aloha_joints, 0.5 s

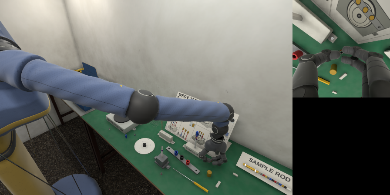R joints 67 51 -87 42 -70 1 126, 813 -758 824, -1 0 -100, 71 -71 0, 3, tips 0 -14 158, 15 12 160, -15 11 160. Torso joints 880. Base. Camera 183 -1046 1653, 48 70 -52, 80 -59 -5
[1.175, 0.887, -1.522, 0.730, -1.213, 0.020, 2.198, 0.02, 0.000, -0.014, 0.158, 0.015, 0.012, 0.160, -0.015, 0.011, 0.160, 0.880, 0.000, 0.000, 0.000]

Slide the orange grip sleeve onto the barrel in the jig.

[1.262, 1.001, -1.525, 0.963, -1.305, -0.019, 2.018, 0.01, 0.000, -0.014, 0.158, 0.015, 0.012, 0.160, -0.015, 0.010, 0.160, 0.880, 0.000, 0.000, 0.000]
